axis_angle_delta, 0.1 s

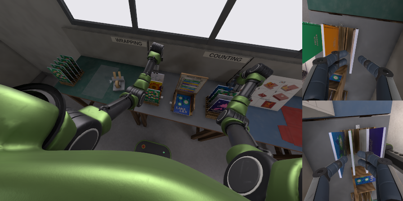R 688 -477 1034, -13 0 -99, -99 0 13, 23, tips 0 -21 146, 12 20 147, -12 20 147. L 732 132 1038, -12 1 -99, 99 5 -12, 25, tips 0 22 146, 12 -21 147, -12 -21 147. Base. Camera 99 15 1693, 45 12 -88, 25 -97 0

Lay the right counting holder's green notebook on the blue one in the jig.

right position: -0.2 0.3 -2.3; rotation: 0.45 -0.89 -0.01 0.4; gripper: 1.3; thumb: 0.0 0.5 0.0; index: 0.0 -0.4 0.0; middle: 0.0 -0.4 0.0
left position: 0.0 0.0 0.0; gripper: 2.6; thumb: 0.0 0.1 0.0; index: 0.0 -0.1 0.0; middle: 0.0 0.0 -0.1
base: 0.0 0.0 0.0
